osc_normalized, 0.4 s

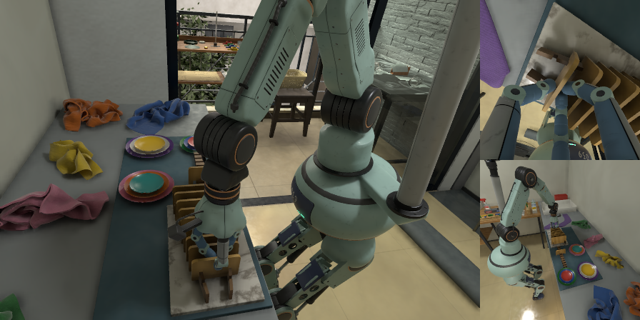R 353 256 83, 1 4 -100, -2 -100 -4, 8, tips 0 -15 147, 8 7 145, -8 7 146. Base. Camera 440 627 548, -24 -81 -53, -97 23 9

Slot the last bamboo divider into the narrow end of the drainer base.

[-0.003, -0.092, 0.289, -0.006, 0.000, 0.000, 0.80, 0.000, 0.000, 0.000, 0.025, 0.012, 0.005, -0.028, 0.008, 0.003, 0.000, 0.000, 0.000]
